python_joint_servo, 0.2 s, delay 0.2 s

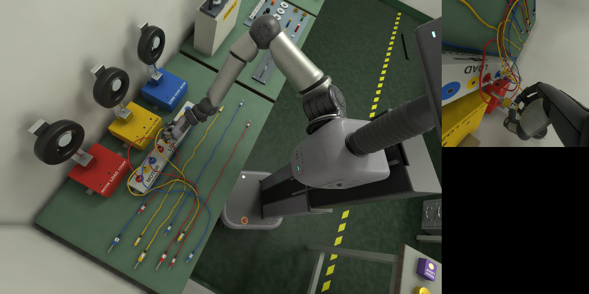R joints 117 40 21 109 -46 34 -95, 576 -134 140, 88 -14 -46, 15 99 -1, 3, tips 15 29 89, 15 51 91, 5 38 53, -8 36 47. Torso joints 815. Base. Camera 474 205 891, -15 -36 -92, -99 -2 17
arm.servo_j([2.042, 0.693, 0.375, 1.904, -0.807, 0.601, -1.658])
arm.gripper.move(0.003)
arm.move_thumb(0.015, 0.029, 0.089)
arm.move_index(0.015, 0.051, 0.091)
arm.move_middle(0.005, 0.038, 0.053)
arm.move_ring(-0.008, 0.036, 0.047)
torso.move(0.815)
base.move(0.000, 0.000, 0.000)

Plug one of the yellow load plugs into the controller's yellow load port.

arm.servo_j([1.934, 0.658, 0.395, 1.840, -0.797, 0.631, -1.679])
arm.gripper.move(0.000)
arm.move_thumb(0.016, 0.036, 0.086)
arm.move_index(0.017, 0.044, 0.087)
arm.move_ring(-0.008, 0.035, 0.048)
torso.move(0.814)
